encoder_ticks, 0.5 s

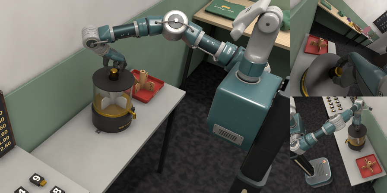R joints 108 -6 -126 46 -63 113 -21, 593 -10 291, -2 -1 -100, -46 -89 1, 32, tips 14 23 125, 24 69 125, 6 71 125, -10 41 58, -22 41 53. Torso joints 713. Base. Camera -39 868 1054, 36 -68 -64, -84 -53 10
3274,1975,613,2576,1334,3334,1804,32,14,23,125,24,69,125,6,71,125,-10,41,58,-22,41,53,713,0,0,2048

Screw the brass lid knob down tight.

3344,2153,720,3011,981,3098,1419,34,14,23,125,24,70,125,6,71,125,-10,41,64,-22,40,57,712,0,0,2048
